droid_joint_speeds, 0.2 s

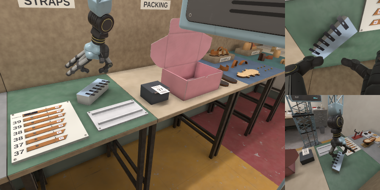R joints -17 66 -18 96 -83 -13 25, 816 49 139, 34 2 -94, 28 95 13, 47, tips 0 -36 158, 30 125 157, 0 34 160, -30 125 157. Torso joints 785. Base. Camera 13 442 496, 64 -60 -49, -66 -75 5

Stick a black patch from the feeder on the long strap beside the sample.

[-0.10, 0.12, -0.29, -0.16, -0.86, -0.26, 1.44, 0.69, 0.000, 0.000, 0.000, 0.000, 0.000, 0.000, 0.000, 0.000, 0.000, 0.000, 0.000, 0.000, -0.001, 0.000, 0.000, 0.00]
